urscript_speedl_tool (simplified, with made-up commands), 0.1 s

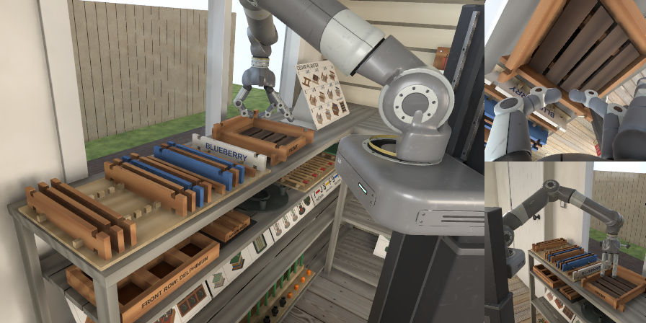R 67 326 1181, -1 100 0, 100 1 9, 12, tips 0 -19 158, 30 125 157, 0 16 161, -30 121 160. Base. Camera 448, 2 39 92, 100 -6 0

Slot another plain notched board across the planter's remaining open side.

speedl(in_tool([-0.110, -0.019, -0.004, -0.02, -0.02, -1.14]), a=5)
rq_move(235)
set_thumb([0.000, 0.000, 0.000])
set_index([0.000, 0.000, 0.000])
set_middle([0.000, 0.000, 0.000])
set_ring([0.000, 0.000, 0.000])
set_base([0.000, 0.000, 0.00])
